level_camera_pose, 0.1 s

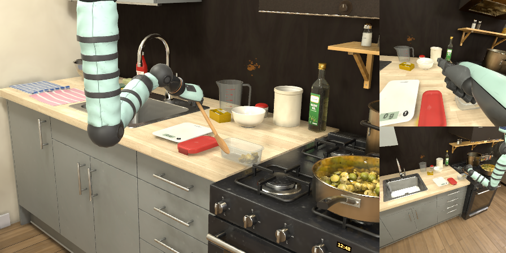R 4 442 1667, -2 85 53, 93 -18 33, 0, tips 65 95 79, 22 46 56, 5 45 55, -12 42 51, -28 43 52. Base. Camera 1530, 0 30 96, 100 0 0
R501610667498585553593482533000t500500500i500500500m500500500r500500500l500500500 B500500500

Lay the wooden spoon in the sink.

R496618658492591540593492537000i500502498m500502497r500502494l500501497
